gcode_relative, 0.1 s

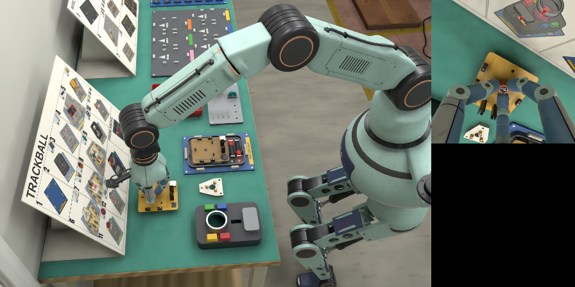R 566 212 32, -1 0 -100, 13 -99 0, 12, tips 0 -14 146, 13 7 147, -11 6 147. Base. Camera 385 809 972, 3 -63 -78, -100 -5 1

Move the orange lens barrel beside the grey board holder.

G91 G1 X0.0 Y0.0 Z0.0 A0.0 B0.0 C0.0 S9.4
M100 (thumb) 0.0 -2.0 0.5
M100 (index) 2.5 1.5 1.0
M100 (middle) -2.5 1.5 1.0
